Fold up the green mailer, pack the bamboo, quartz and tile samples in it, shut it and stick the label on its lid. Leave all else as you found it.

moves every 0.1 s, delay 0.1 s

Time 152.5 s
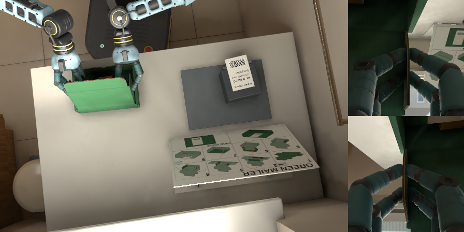C584 R419799305502563422600497500000t519492630i519505629m481507630r481494631e351765387 L467803307512540409599503514000t519508630i519495630m481493630r481506630e530770387

R500513513480497500500 L499514510481502497500e496504504
R500514513480497501500 L500515510481503497500e494504501
R500514512481496501500 L500515509481503496500r500475484
R500512510484497501500 L500513507484503496500
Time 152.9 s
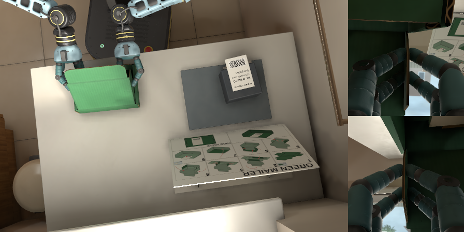C584 R418803308504543410600497503000t519492630i519505629m481507630r481494631e350767395 L467806310511518402599503511000t519508630i519495630m481493630r481506630e528771389

R501508507490497501500
hold
Ri500478487m500475484r500528482
hold
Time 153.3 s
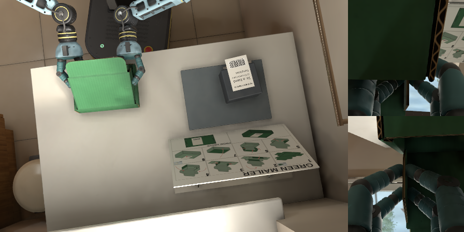C584 R418806310506533406600498506000t519492630i519505629m481506630r481494631e350768397 L467808312509507401600502509000t519508630i519495630m481493630r481506630e527772389

hold
Rt500508497i500488494m500487493r500515492
Rt500499500i500499500m500499500r500499500
Rt500498500i500502500m500502500r500498500
R501499500t500496500i500504500m500505500r500497500 Lt500484492r500474483
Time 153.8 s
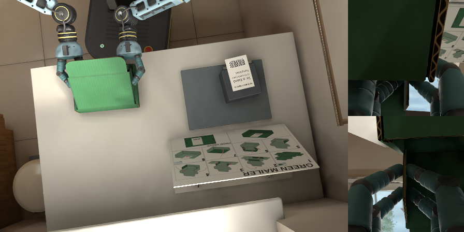C584 R418806310507533406600498506001t519489630i519506630m481507631r481490632e350768397 L466808312509507401600502509000t519508630i519495630m481493630r481506630e527772389

Rt500490500i500513500m500513500r500489499
Rt500476500i500523501m500522500r500476498
Rt500475499r500478498
Rt500490500i500514500m500513500r500488499
